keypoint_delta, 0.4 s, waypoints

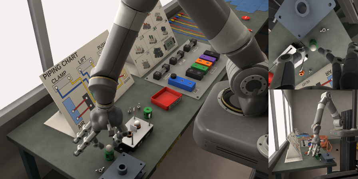R -98 811 756, 0 100 0, -98 0 -19, 30, tips 0 -26 176, 30 117 164, 0 27 178, -30 117 164. Camera 1671, 0 60 80, 100 0 0

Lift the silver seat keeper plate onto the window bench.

R518443521512500493488501507t500493500i500507494m500504500r500507494
